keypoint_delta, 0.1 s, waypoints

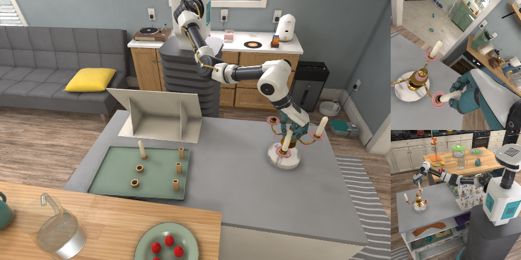R 325 560 579, -3 100 -5, 96 1 -28, 12, tips 15 30 125, 24 56 126, 6 58 125, -10 43 56, -22 42 51. Base. Camera 798, -2 68 74, 100 3 0

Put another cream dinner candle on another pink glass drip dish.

R501506498512500502488500509t502510498i498493498m500496498r500500500l500500500 B500500500
